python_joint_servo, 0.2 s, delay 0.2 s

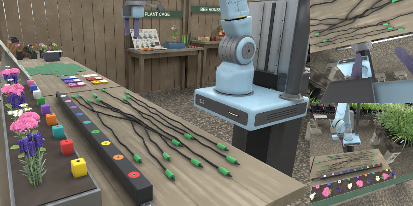R joints 0 11 -16 110 -16 70 -37, 458 -101 297, 0 0 -100, 0 -100 0, 72. Torso joints 517. Base. Camera 886 800 352, -47 -83 -30, -87 49 0
arm.servo_j([0.008, 0.189, -0.277, 1.918, -0.278, 1.224, -0.647])
arm.gripper.move(0.072)
torso.move(0.517)
base.move(0.000, 0.000, 0.000)

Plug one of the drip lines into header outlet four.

arm.servo_j([-0.039, 0.244, -0.269, 1.890, -0.276, 1.251, -0.510])
arm.gripper.move(0.032)
